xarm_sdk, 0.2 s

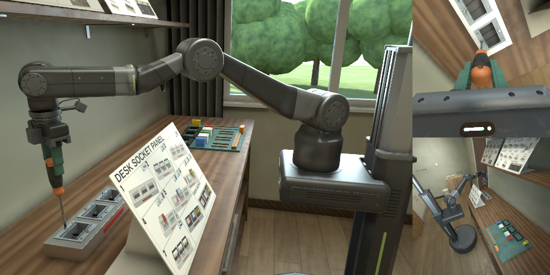R 736 366 222, 0 0 -100, -90 43 0, 31. Base. Camera 216 979 541, 20 -93 -32, -98 -21 0
arm.set_servo_cartesian([736.2, 365.9, 222.3, 180.0, 0.3, -115.4])
arm.set_gripper_position(238)
base.move(0.0, 0.0, 0.0)

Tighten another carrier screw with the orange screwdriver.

arm.set_servo_cartesian([736.3, 365.3, 220.7, 180.1, 0.2, -144.9])
arm.set_gripper_position(166)
base.move(0.0, -0.2, 0.0)
